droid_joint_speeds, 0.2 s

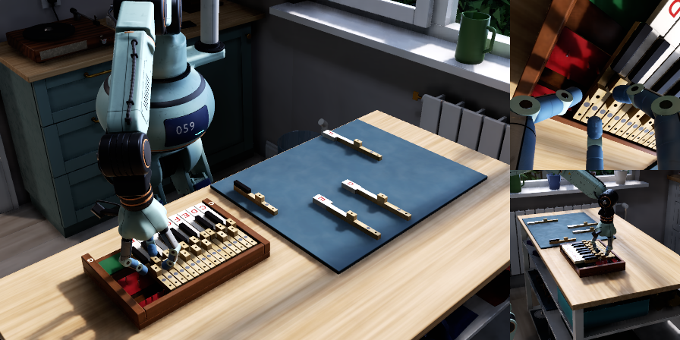R joints 39 63 56 9 61 -135, 506 -392 79, -1 11 -99, -3 99 11, 37, tips 0 -25 146, 25 16 147, -22 12 146. Torso joints 307. Base. Camera 1325 -843 837, -64 56 -52, 66 75 -1

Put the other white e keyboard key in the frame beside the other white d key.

[-0.27, -0.36, 0.51, -0.03, -0.19, 0.27, 0.74, 0.000, 0.000, 0.000, -0.009, -0.011, -0.004, 0.000, 0.000, 0.000, 0.000, 0.000, 0.000, 0.00]
